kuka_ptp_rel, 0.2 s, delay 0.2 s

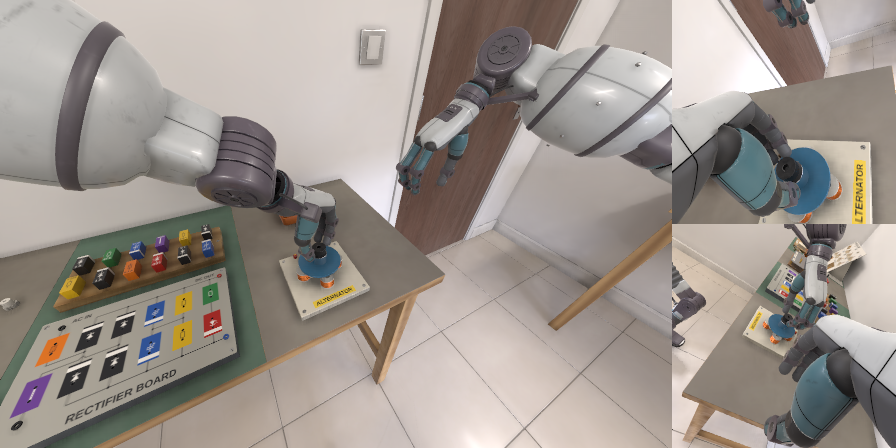R joints 115 75 -62 102 124 -90 -59, 619 -392 182, 0 0 -100, -2 100 0, 60, tips 21 18 153, 30 98 155, 5 99 154. L joints 166 21 -127 125 72 -31 68, 593 -111 97, -1 -1 -100, -67 75 0, 34, tips 21 -30 153, 30 -85 154, 6 -85 154. Torso joints 292. Base. Head -20 39. Camera 255 -29 432, 73 -27 -63, -35 -94 0

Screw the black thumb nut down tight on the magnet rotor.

R: PTP_REL {A1 -0.02, A2 0.17, A3 0.04, A4 0.03, A5 0.10, A6 0.00, A7 -0.13}
R: GRIP(60.1)
L: PTP_REL {A1 -0.25, A2 -4.25, A3 2.57, A4 0.26, A5 1.30, A6 -14.00, A7 18.72}
